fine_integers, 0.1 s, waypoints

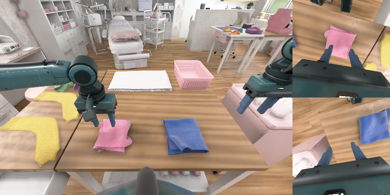R 392 -359 990, 0 0 -100, 1 100 0, 60. L 379 152 934, 0 -1 -100, 0 100 -1, 51. Base. Head 0 40. Camera 114 0 1278, 77 0 -64, 0 -100 0
39226,-35900,98995,-110,-31379,57,6000,37925,15211,93362,-19,-31386,208,5138,0,0,0,15,6995

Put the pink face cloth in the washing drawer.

39251,-35866,98991,-65,-31422,17,6000,39153,15886,91500,6,-31374,160,5138,0,12,0,-57,6983
